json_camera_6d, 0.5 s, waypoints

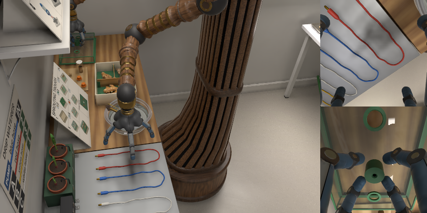R -573 -443 2306, -2 73 69, 79 43 -43, 53, tips 0 -36 178, 36 0 178, 0 36 179, -37 0 179. L -145 150 1573, -2 73 69, -21 -67 71, 195, tips 0 110 179, 110 0 179, 0 -110 179, -110 0 179. Base. Camera 2138, 2 -73 -69
{"right": {"position": [-0.573, -0.443, 2.306], "rotation": [0.612, -0.533, 0.584, 0.791, 0.434, -0.431], "gripper": 0.053, "thumb": [0.000, -0.036, 0.178], "index": [0.036, 0.000, 0.178], "middle": [0.000, 0.036, 0.179], "ring": [-0.037, 0.000, 0.179]}, "left": {"position": [-0.145, 0.150, 1.573], "rotation": [-0.977, 0.130, -0.169, -0.212, -0.674, 0.707], "gripper": 0.195, "thumb": [0.000, 0.110, 0.179], "index": [0.110, 0.000, 0.179], "middle": [0.000, -0.110, 0.179], "ring": [-0.110, 0.000, 0.179]}, "base": [0.000, 0.000, 0.000]}

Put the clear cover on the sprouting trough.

{"right": {"position": [-0.573, -0.443, 2.306], "rotation": [0.611, -0.533, 0.585, 0.791, 0.436, -0.429], "gripper": 0.045, "thumb": [0.000, -0.032, 0.178], "index": [0.032, 0.000, 0.178], "middle": [0.000, 0.032, 0.179], "ring": [-0.032, 0.000, 0.179]}, "left": {"position": [-0.145, 0.150, 1.573], "rotation": [-0.977, 0.130, -0.169, -0.212, -0.675, 0.707], "gripper": 0.195, "thumb": [0.000, 0.110, 0.179], "index": [0.110, 0.000, 0.179], "middle": [0.000, -0.110, 0.179], "ring": [-0.110, 0.000, 0.179]}, "base": [0.000, 0.000, 0.000]}
